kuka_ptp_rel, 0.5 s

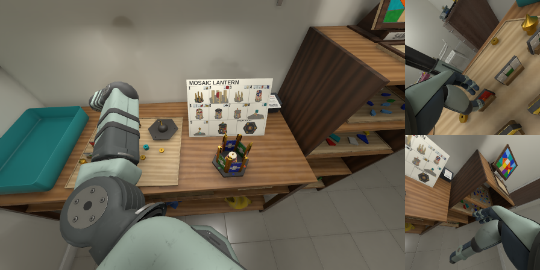R joints 169 53 58 123 79 -21 -25, 404 -251 422, 1 0 -100, 100 0 1, 81, tips 13 -10 103, 18 89 104, 3 90 105, -11 90 102. L joints 98 41 -56 66 -70 -56 -158, 219 567 52, 0 -1 -100, 82 57 -1, 19, tips 12 -24 104, 20 -55 105, 5 -55 105, -8 -34 55. Torso joints 739. Base. Head 33 53. Camera 115 42 684, 51 33 -80, 55 -84 0

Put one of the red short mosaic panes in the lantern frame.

L: PTP_REL {A1 -0.04, A2 -0.79, A3 -0.30, A4 0.84, A5 -0.11, A6 0.58, A7 0.00}
L: GRIP(19.2)
